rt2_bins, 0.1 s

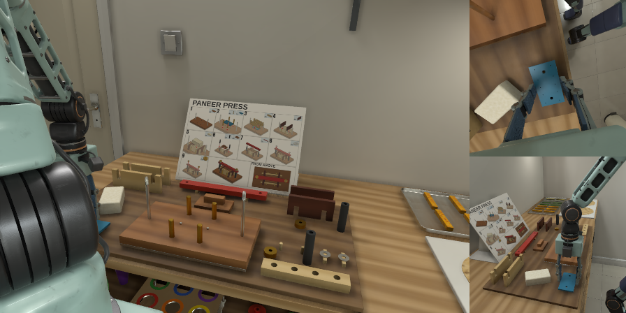R 375 262 44, 0 0 -100, -100 0 0, 59. Base. Camera -159 -254 466, 91 23 -35, 26 -97 3

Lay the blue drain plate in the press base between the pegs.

0 128 128 131 128 128 128 164 128 128 128
